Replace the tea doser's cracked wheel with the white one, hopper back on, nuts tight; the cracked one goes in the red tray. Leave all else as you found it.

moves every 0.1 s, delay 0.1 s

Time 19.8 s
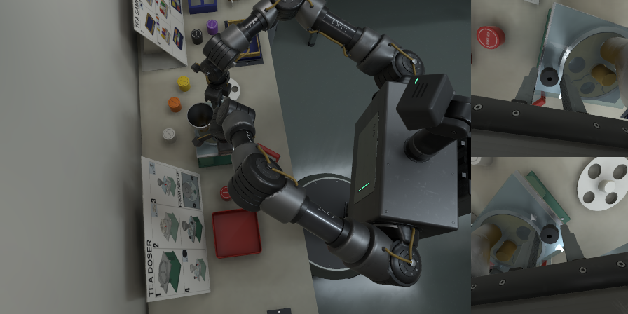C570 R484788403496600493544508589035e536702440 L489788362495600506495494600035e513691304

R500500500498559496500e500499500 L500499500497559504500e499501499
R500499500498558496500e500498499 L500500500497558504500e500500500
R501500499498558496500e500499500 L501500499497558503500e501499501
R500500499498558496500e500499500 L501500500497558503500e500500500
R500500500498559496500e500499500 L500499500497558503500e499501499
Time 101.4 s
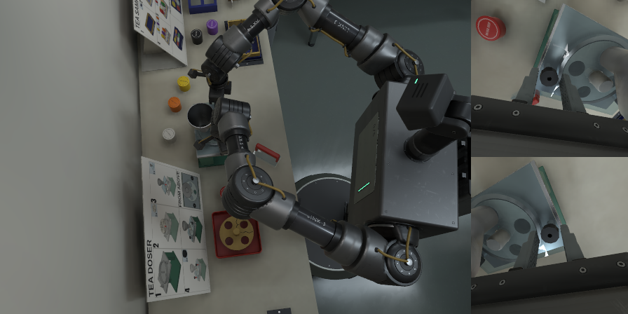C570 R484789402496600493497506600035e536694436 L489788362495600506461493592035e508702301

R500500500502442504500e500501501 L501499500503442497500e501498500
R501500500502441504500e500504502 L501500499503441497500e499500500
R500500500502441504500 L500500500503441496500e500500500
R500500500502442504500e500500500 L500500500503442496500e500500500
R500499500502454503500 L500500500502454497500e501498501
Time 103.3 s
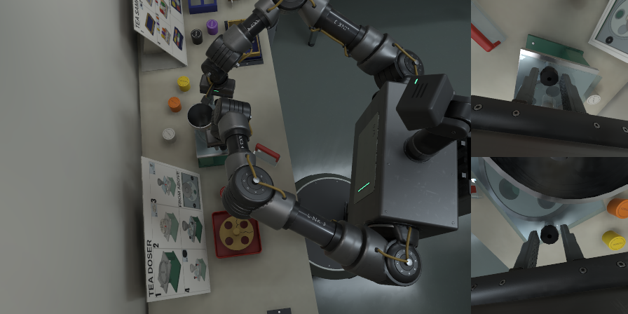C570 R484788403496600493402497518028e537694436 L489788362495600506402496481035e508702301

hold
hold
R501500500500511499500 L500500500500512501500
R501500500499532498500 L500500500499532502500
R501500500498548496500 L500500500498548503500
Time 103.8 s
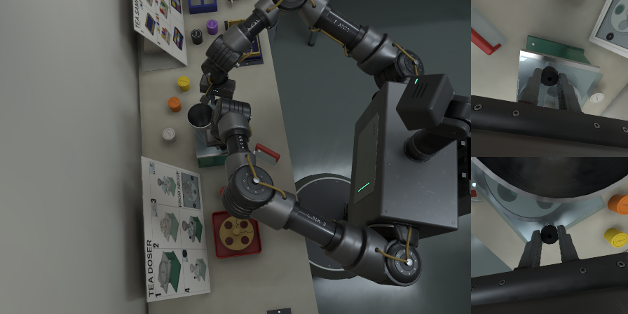C570 R484788403495600493404498529026e537694436 L489788362495600506400496493026e508702301

R501500500497553496500 L500500500497553504500e507484505
R501500499497554496500 L500500500497554506500
R501500499497553495500 L500500500497553506500
R501500499496554495500 L500500500498554505500
R501500499496554495500 L500500500498555505500
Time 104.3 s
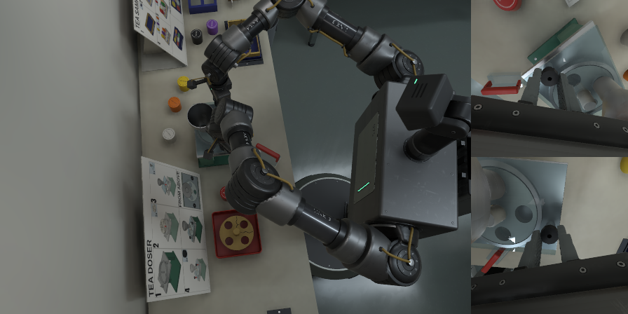C570 R484788403495600495467503594026e536700439 L489788362496600505435494576026e511695303

R501500499496555496500e501505504 L500500500498555505500
R501500499496555496500e501500501 L500500500498554505500e501496500
R501500499496554496500 L500500500498554504500e498501497
R501500499496553496500e502500503 L500500500498554503500e498502498
R501500498496554497500 L500500500497554503500e500500500
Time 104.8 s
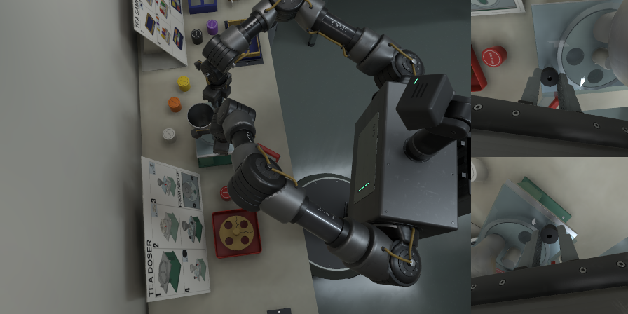C570 R484789403497600495567506574026e536702439 L489788362495600506536497593026e512692304

R501500498496554497500e502500503 L500500500497553503500e500501500
R501500498496554497500e501501503 L500500500497554503500e501500501
R501500498497554497500e501500502 L500500500497554504500e500501501
R501500498497553497500e501500501 L500500500497554504500e501499502
R501500498497553496500 L500500500497554504500e501499501
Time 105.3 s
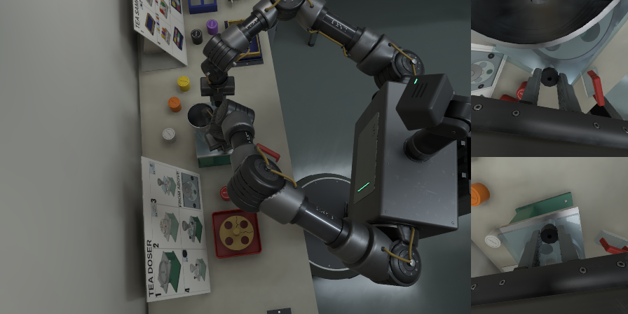C570 R484789403496600494600504496026e536702440 L489789362496600506594502533026e512692304

R501500498497554496500e500500499 L500500500497554505500e501499502
R500500498497554496500 L500500500497554505500e502498502
R500500498497553496500e499499499 L500499500497554505500e502498502
R500500498496554495500 L500499500498554505500e500499500
R500500499496554495500e500501500 L500499500498554505500e500498499
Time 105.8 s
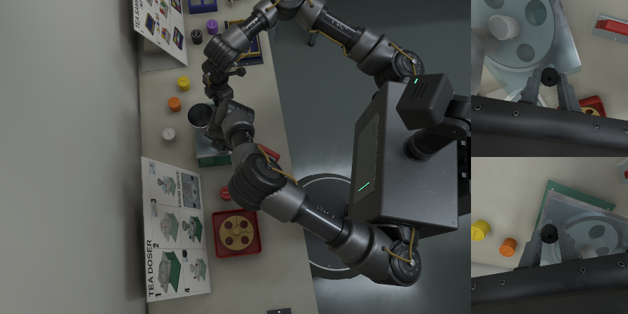C570 R484789403495600494555498416026e536703440 L489789362496600505581506441026e513692304

R500500499496555496500e500500500 L500499500498554505500e501497499
R500500499496554496500 L500499500498554504500
R500500499496554497500 L500500500498555504500
R500500499496543497500e501508505 L500500500499543503500
R500500499497522499500 L500499500499521502500
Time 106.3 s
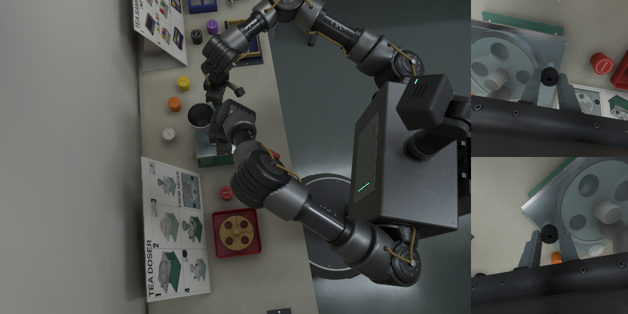C570 R484789403496600495463494407026e536704440 L489789362495600505498505400026e514690306

L500499500500506501500
hold
hold
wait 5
R500500499498500500510 L500499501500500500510
R500500499498500500509 L500499501500500500509
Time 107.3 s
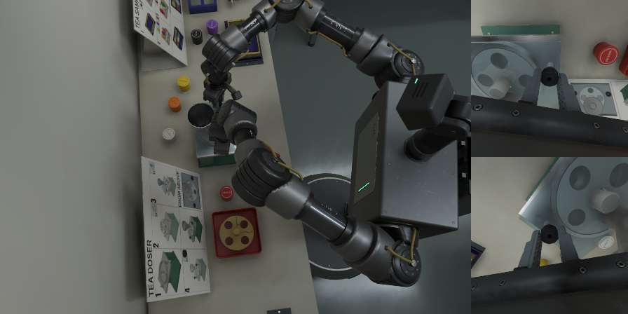C570 R484789403496600494453493412026e536705440 L489789362494600505487505401026e515688306

L500499500
hold
R500500500500488501500 L500500500501487499500
R500500500501466503500 L500500500502465498500
R500500500502449504500 L500500499503449497500
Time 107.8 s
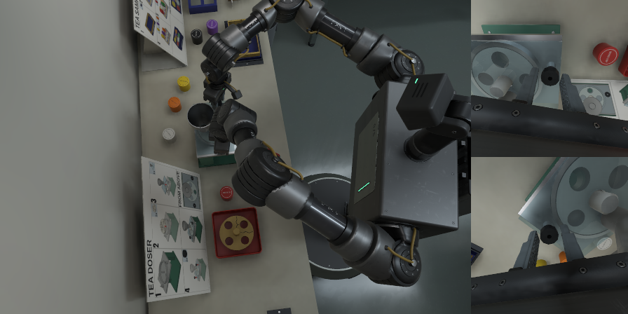C570 R484789402497600493458492410035e536705440 L489788362495600505493505400035e515688306

R500499500502442504500e501487496 L500500499503442497500
R500499499502441504500 L500500500503441497500
R500499499502442504500 L501500500503442497500
R500500500503441504500e501487495 L500500500503442497500
R500500500502442504500 L500500500503442497500
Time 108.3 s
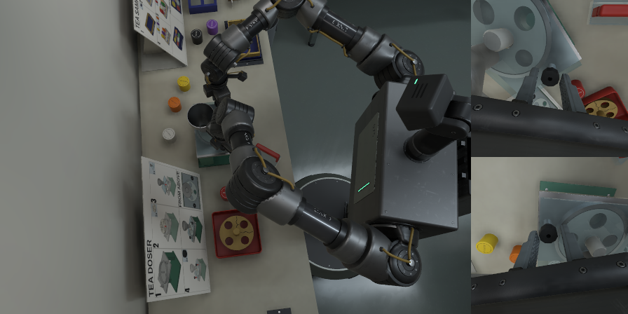C570 R484789402496600493552496415035e536700439 L489788362495600505580508440035e511695303

R500499500502442504500 L501500500503441497500
R501500500502442504500e501487494 L500500500503442497500
R501499500503441505500e501492496 L500500500503442497500e496508496
R500499500503442504500 L500500499503442497500e498505498
R500500500502442504500e500501500 L501500500503442497500e499501499
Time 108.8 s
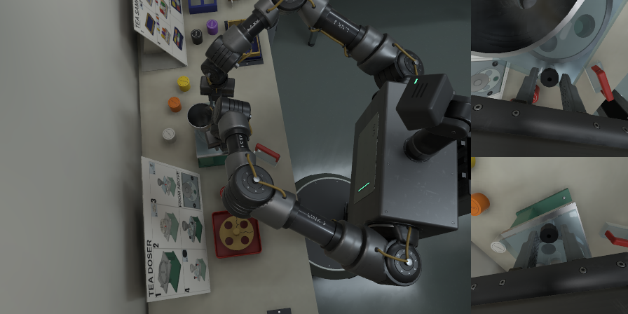C570 R484789402496600493600504503035e536694436 L489788362495600505592503539035e508702301

R500500500502442504500 L500500500503442497500e500500500
R500500500502441504500e500502502 L500500500503441497500e501499500
R500499500502441504500e500502501 L500499500503441497500e501498500
R500500500502441504500e500503502 L501500500503441497500e501499501
R500500500502441504500 L500500500503441497500e500500499
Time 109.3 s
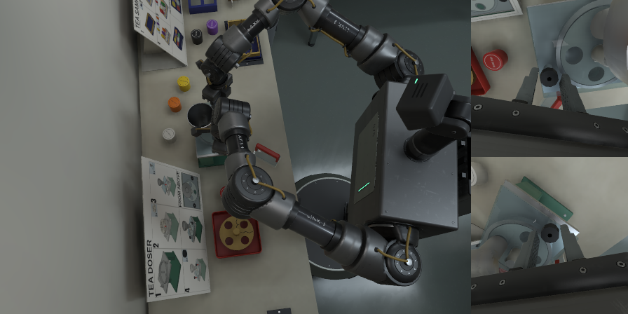C570 R484789402497600493548508588035e536694436 L489788362495600505513495599035e508702301

R500500500502441504500e500499500 L500500500504441496500e499500499
R500500500502442504500e500503503 L500500500504442496500e499502499
R500500500502442505500 L500500500503442497500e500500500
R500500500503442504500e501500501 L500500500503442497500e501498501
R501499500503441504500 L501499500503441497500e500500499
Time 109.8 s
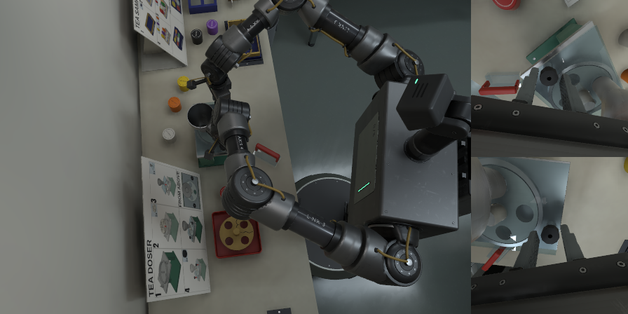C570 R484789402496600493448504585035e536694436 L489789362495600506421492561035e508703301

R501500499502441504500e500503502 L501499499503441496500e500500500
R500499500501454503500 L500500499502454497500
R500500500501476502500 L500500500501476499500
hold
hold
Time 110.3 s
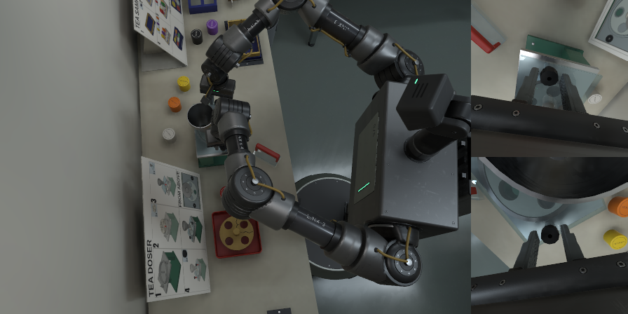C570 R484789403496600493402497518035e537693436 L489788362494600505402495481035e508703301

hold
hold
hold
L500501500
hold
hold
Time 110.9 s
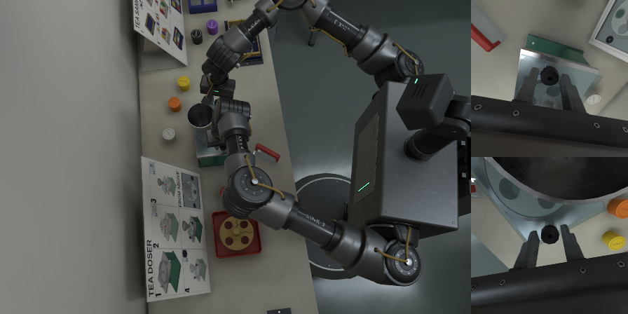C570 R484789402496600493402497518035e537693436 L489788362494600506402495481035e508703301

hold
R500500500500500500479 L500500500500500500479
hold
hold
hold
hold
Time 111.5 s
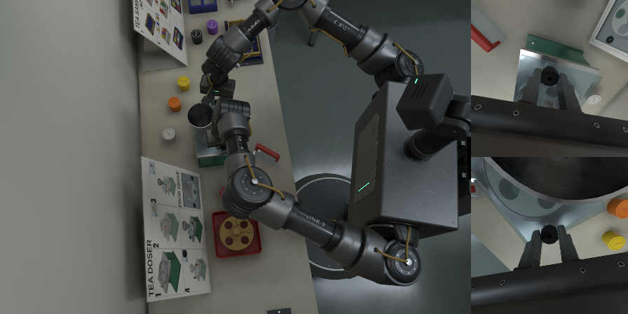C570 R484789402496600493402497518026e537693436 L489789362494600506402495481026e508703301

hold
R501500500499513499500 L500500499500513500500
R501500500498535497500 L500500499498535502500
R501500500498551496500 L500500499497551503500e505485503
R501500500497557495500 L500500499497557504500
R501500500497558495500 L500500500497558506500
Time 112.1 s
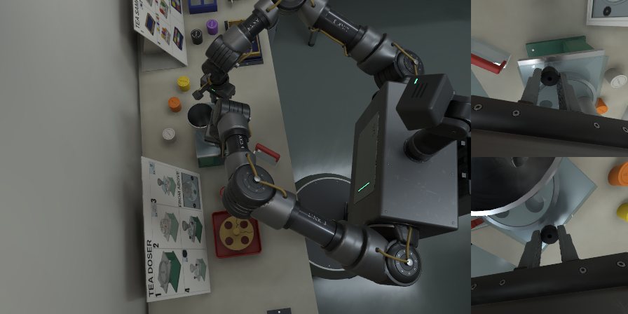C570 R484789403495600494424500565026e537696438 L490789362497600506406495533026e508701301

R501500499497558495500 L499500500497558506500
R501500499496559495500 L499500500497559506500e509482506
R501500499496559495500 L499500500498559505500
R501500499495558496500e500505502 L499499500498558505500e504490501
R501500499495558496500 L499499500498558505500e500498498
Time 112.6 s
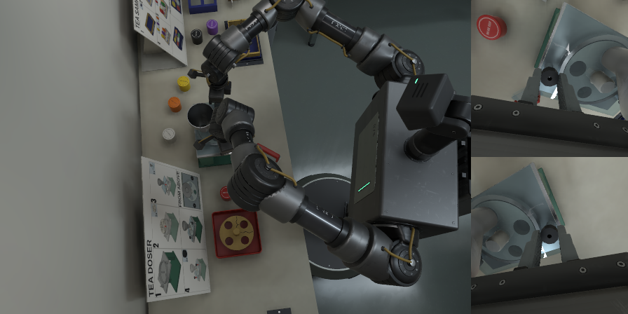C570 R484789403496600495517505598026e536702439 L490789362496600505481494598026e512693304

R501500499496559496500e502499502 L499499500498558504500e500499498
R501500498496559496500e501500502 L499499500498558504500e500498499
R501500498496559496500e501498501 L499499500498559504500e500499500
R501500498496559496500e501501503 L499500501497559504500e500501500
R501500498496558497500e501502502 L499500501497558504500e501500502
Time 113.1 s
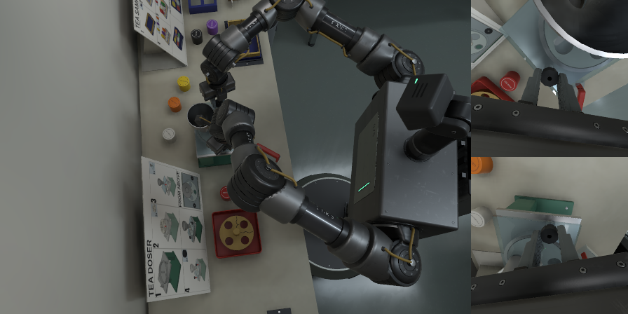C570 R484789403497600494594505533026e536702439 L490789362495600506575500566026e512692304

R501500498497558496500e501501501 L500500501497558504500e501499502
R501500498497558496500e500500500 L500500501497558505500e501500502
R500500498497558496500e500500499 L500500501497559505500e500501501
R500501498497559496500 L500500501497559505500e501500501
R500501498496558495500e499501499 L500500501497558505500e501499501
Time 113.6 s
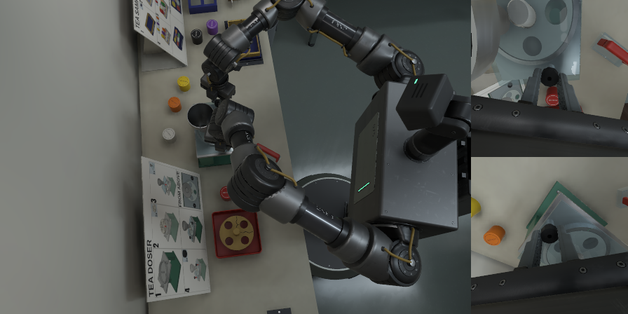C570 R484789403495600494577500436026e536702440 L489789362496600505595505468026e512692304

R500501499496546496500 L500500501498547504500
R500501499498525498500 L500500501500525503500
hold
L500500500501503501500
hold
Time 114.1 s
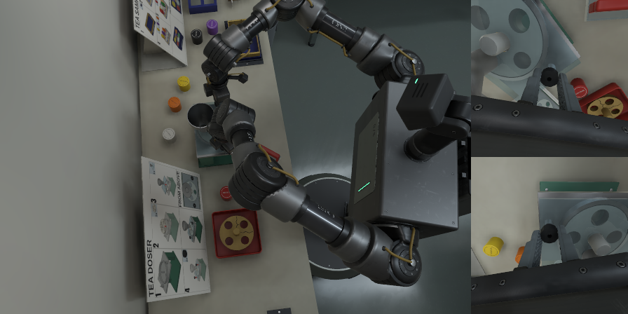C570 R484789403495600494536496407026e536703440 L489789362495600505567507426026e513692305

hold
R500501499499502499519 L500500500500502501519
hold
hold
hold
hold
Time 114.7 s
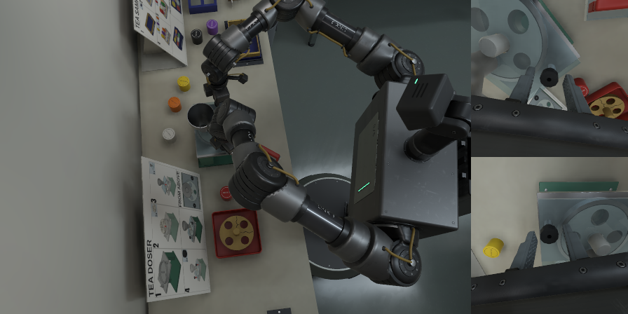C570 R484789403496600494534495406045e536703440 L490789362495600505566507425045e513691305

hold
R501497500 L500497500
R500486500500499501500 L500487500501499500500
R500472499500498502500e506476499 L500474500501498501500
R503460499502495505500e512462501 L501462498503495503500e503477485
R509455499503491508525e518461506 L505456495505492504525
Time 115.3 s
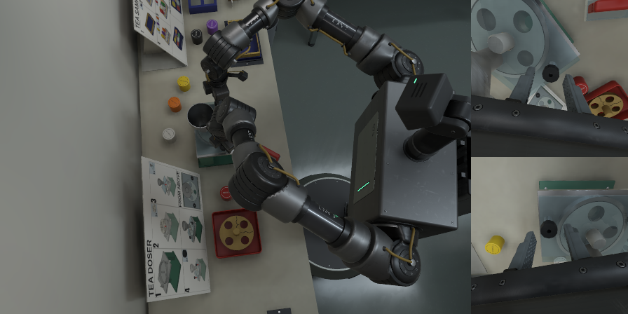C570 R484784403495600493535495406045e537699440 L489784362494600506567508426045e514688303

R519459498505489510500 L513459487507489505500
R528467498505488511500 L522465479508487505500
R536475498506487511500 L528473474509486505500
R538478497506487510500e528476515 L529477472509487505500
R536482497506489509500e526472507 L527482474508488504500
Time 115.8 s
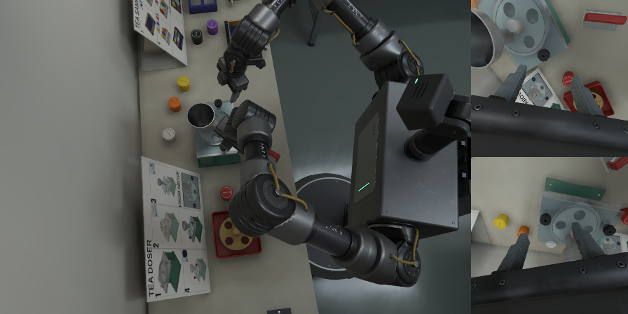C570 R495765402478598499552511415070e549684447 L497765355483597516578523442070e514674286

R530486497506492507500e519477503 L522487479506491502500
R518492499504495504500e511488502 L512493488503495501500
L503498496501498500500
hold
L499501501
